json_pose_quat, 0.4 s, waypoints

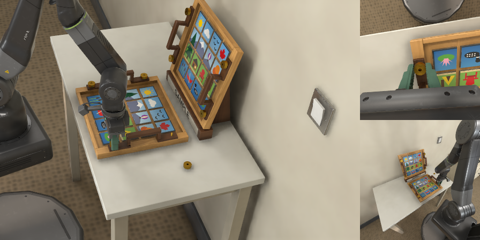R 326 -234 870, 0 0 -100, 26 97 0, 23. Base. Camera -175 -1270 2019, 43 60 -67, 85 -52 8
{"arm": {"position": [0.326, -0.234, 0.870], "rotation": [0.000, 0.130, 0.991, 0.000], "gripper": 0.023}, "base": [0.000, 0.000, 0.000]}

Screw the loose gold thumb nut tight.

{"arm": {"rotation": [0.000, 0.147, 0.989, 0.000], "gripper": 0.033}}
